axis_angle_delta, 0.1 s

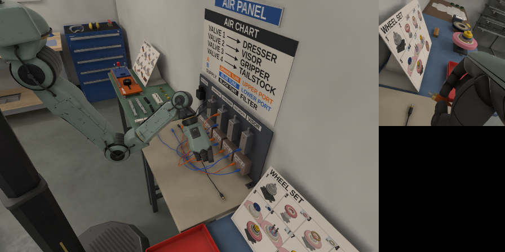R 437 -418 221, 22 -17 -96, -60 -80 0, 0, tips 22 41 128, 25 68 131, 8 54 76, -14 51 68. Base. Camera -123 -789 889, 61 52 -60, 65 -76 1

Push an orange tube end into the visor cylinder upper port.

position: 4.5 -0.4 1.3; rotation: 0.00 0.00 1.00 7.5; gripper: 0.0; thumb: 0.1 0.3 -0.1; index: 0.1 -0.3 -0.2; middle: 0.0 0.0 0.2; ring: 0.0 -0.1 0.2
base: 0.0 0.0 0.0
